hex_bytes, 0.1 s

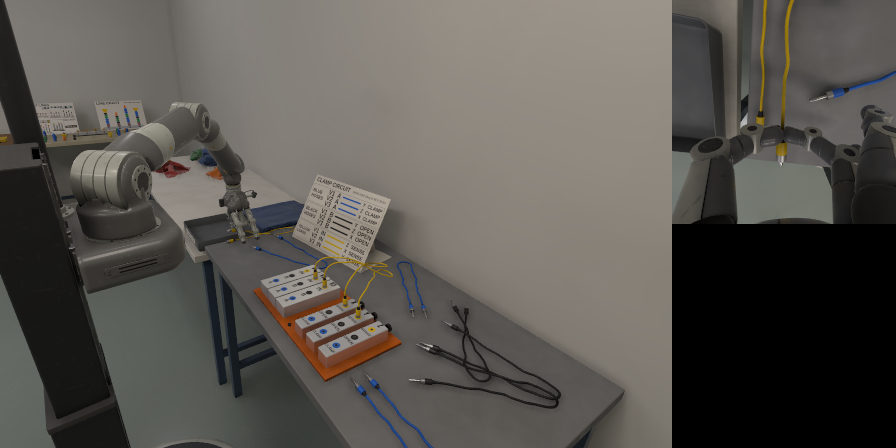R -395 689 1451, 2 100 -2, 64 -3 -77, 0, tips 0 -13 158, 30 106 171, 0 8 161, -30 106 170. Base. Camera 1619, 1 41 91, 100 -3 0

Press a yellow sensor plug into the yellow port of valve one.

8037FC7EC800800800FF98008008008007DA8178008008008007E880F800800800
